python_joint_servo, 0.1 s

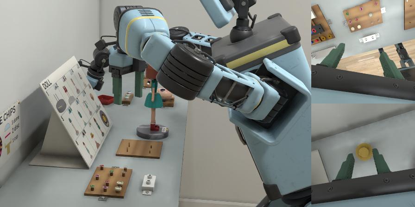R joints 122 45 -113 63 -86 55 -157, 692 -415 46, 37 -2 -93, -5 -100 0, 42. L joints 147 51 -94 113 -63 100 -146, 418 232 273, -1 -1 -100, -50 -87 1, 80. Torso joints 411. Base. Camera 238 1543 657, 8 -95 -29, -100 -9 4
right.servo_j([2.135, 0.780, -1.968, 1.106, -1.504, 0.960, -2.743])
right.gripper.move(0.042)
left.servo_j([2.567, 0.889, -1.636, 1.971, -1.108, 1.752, -2.548])
left.gripper.move(0.080)
torso.move(0.411)
base.move(0.000, 0.000, 0.000)

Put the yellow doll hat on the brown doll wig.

right.servo_j([2.129, 0.774, -1.966, 1.095, -1.502, 0.957, -2.749])
